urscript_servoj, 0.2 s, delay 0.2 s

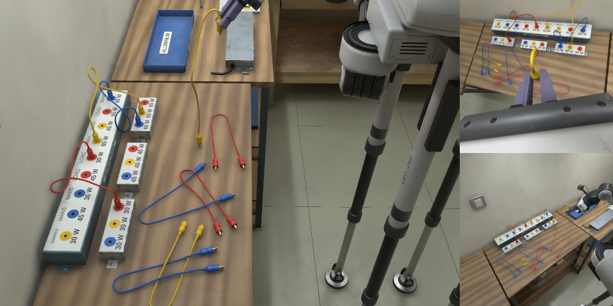R joints 105 97 -47 131 117 -74 14, 580 -117 1214, 61 27 -75, 39 -92 -1, 13. Torso joints 662. Base. Camera 516 976 1804, 3 -73 -69, -100 -4 -1
servoj([1.8244, 1.6965, -0.8287, 2.2923, 2.0345, -1.3002, 0.2477])
rq_move(224)
set_torso([0.662])
set_base([0.000, 0.000, 0.0000])

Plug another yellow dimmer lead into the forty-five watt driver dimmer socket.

rq_move(254)
